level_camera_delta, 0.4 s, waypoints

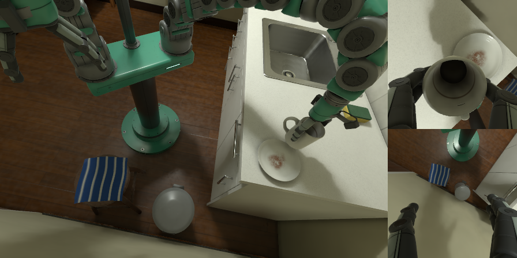R -235 270 270, 0 100 0, 92 0 38, 126, tips 0 -75 146, 12 74 147, -12 74 147. L 427 471 269, 8 99 -15, -88 1 -47, 69, tips 0 47 145, 12 -40 147, -12 -39 147. Camera 1495, 10 87 48, 99 -11 0

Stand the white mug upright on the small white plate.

R500500500 L454513451499500500485t500472495i500523496m500523496
